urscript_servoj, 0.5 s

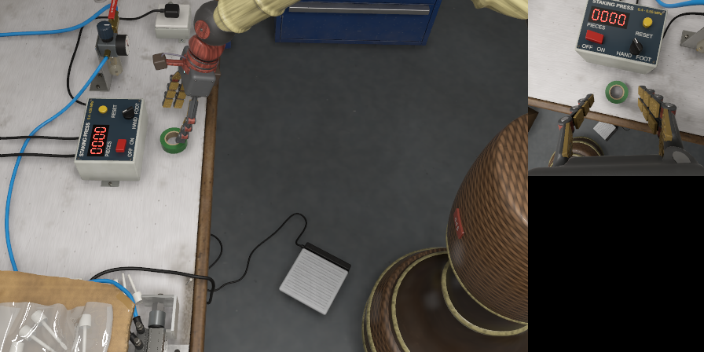R joints 21 50 17 68 -156 -30 -55, 802 -231 837, 34 9 -94, 25 -97 0, 90. Torso joints 241. Camera 638 561 1849, -2 -54 -84, -100 0 3
servoj([0.3613, 0.8742, 0.2932, 1.1875, -2.7162, -0.5170, -0.9623])
rq_move(81)
set_torso([0.241])

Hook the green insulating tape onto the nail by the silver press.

servoj([0.3589, 0.8896, 0.2912, 1.1711, -2.7121, -0.5089, -0.9614])
